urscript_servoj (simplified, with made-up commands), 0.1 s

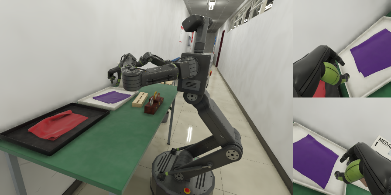R joints 72 30 -65 107 39 -81 67, 553 -44 961, 17 18 -97, 98 7 19, 17, tips 15 23 125, 15 67 126, 6 44 74, -10 40 66, -22 39 60. L joints 74 55 -68 117 46 -76 60, 533 207 957, 18 -3 -98, -98 2 -18, 15, tips 15 -24 125, 15 -64 126, 6 -44 74, -10 -40 66, -22 -39 59. Torso joints 358. Base. Camera -123 1083 1235, 39 -86 -33, -90 -43 6
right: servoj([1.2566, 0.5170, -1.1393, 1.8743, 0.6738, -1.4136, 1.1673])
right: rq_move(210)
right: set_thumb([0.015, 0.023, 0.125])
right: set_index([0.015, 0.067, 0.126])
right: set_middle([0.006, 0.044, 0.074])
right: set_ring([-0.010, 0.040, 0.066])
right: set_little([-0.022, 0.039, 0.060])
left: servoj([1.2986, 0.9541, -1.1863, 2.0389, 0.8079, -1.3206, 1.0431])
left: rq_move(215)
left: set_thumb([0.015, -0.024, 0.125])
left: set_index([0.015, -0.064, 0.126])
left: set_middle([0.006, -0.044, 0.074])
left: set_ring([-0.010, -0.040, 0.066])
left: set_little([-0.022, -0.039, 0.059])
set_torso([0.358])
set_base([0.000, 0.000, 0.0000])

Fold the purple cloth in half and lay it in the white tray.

right: servoj([1.2175, 0.5166, -1.1585, 1.8844, 0.6106, -1.3672, 1.1779])
right: rq_move(245)
right: set_thumb([0.015, 0.034, 0.125])
right: set_index([0.015, 0.061, 0.126])
right: set_ring([-0.010, 0.039, 0.065])
right: set_little([-0.022, 0.039, 0.059])
left: servoj([1.2560, 0.9507, -1.1939, 2.0351, 0.7553, -1.2682, 1.0651])
left: rq_move(251)
left: set_thumb([0.015, -0.036, 0.125])
left: set_index([0.015, -0.058, 0.126])
left: set_little([-0.021, -0.040, 0.059])
set_base([0.000, 0.000, 0.0001])
